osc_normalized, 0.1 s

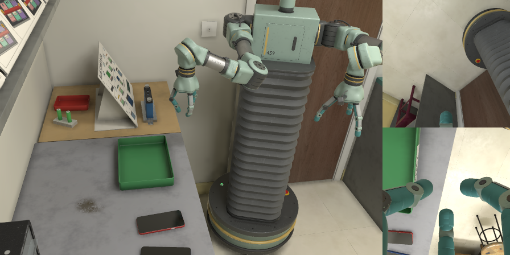R 491 -361 209, 0 -1 -100, -1 100 -1, 34, tips 0 -25 147, 22 13 147, -22 13 147. L 534 200 258, 0 0 -100, 0 -100 0, 142, tips 0 82 147, 71 -41 147, -71 -41 147. Base. Camera 1709 -179 929, -83 -11 -54, -15 99 3

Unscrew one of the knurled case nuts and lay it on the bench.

[-0.086, -0.162, 0.053, -0.026, -0.002, 0.023, 0.52, 0.000, 0.000, 0.000, 0.000, 0.000, 0.000, 0.000, 0.000, 0.000, 0.000, 0.000, 0.000, 0.000, 0.000, 0.000, -1.00, 0.000, 0.000, 0.000, 0.000, 0.000, 0.000, 0.000, 0.000, 0.000, 0.000, 0.000, 0.000]
